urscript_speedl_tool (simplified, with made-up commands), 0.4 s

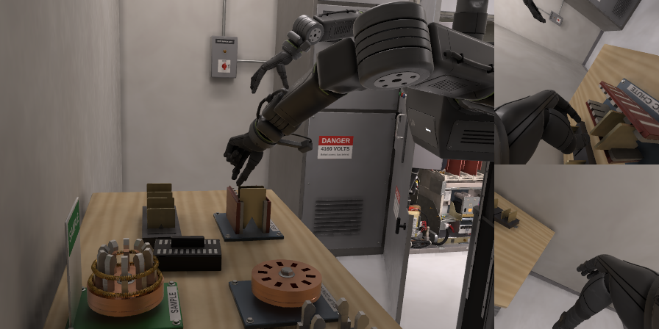R 73 90 1372, 0 100 0, -100 0 6, 81, tips 13 -10 103, 18 89 104, 3 90 105, -11 90 102, -24 88 86. L -11 250 965, -39 92 -1, 30 12 -95, 12, tips 13 -20 104, 13 -54 105, 5 -36 60, -8 -33 53, -18 -33 48. Base. Camera 1220, 1 22 97, 100 -4 0

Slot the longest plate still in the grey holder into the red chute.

right: speedl(in_tool([-0.002, 0.001, 0.001, 0.00, 0.00, 0.00]), a=5)
right: rq_move(0)
right: set_thumb([0.000, 0.000, 0.000])
right: set_index([0.000, 0.000, 0.000])
right: set_middle([0.000, 0.000, 0.000])
right: set_ring([0.000, 0.000, 0.000])
right: set_little([0.000, 0.000, 0.000])
left: speedl(in_tool([-0.137, -0.167, 0.107, -0.04, 0.07, 0.03]), a=5)
left: rq_move(236)
left: set_thumb([-0.002, -0.015, 0.000])
left: set_index([0.000, 0.003, 0.001])
left: set_middle([0.000, -0.001, 0.003])
left: set_ring([0.000, -0.001, 0.006])
left: set_little([-0.001, -0.001, 0.003])
set_base([0.000, 0.000, 0.000])
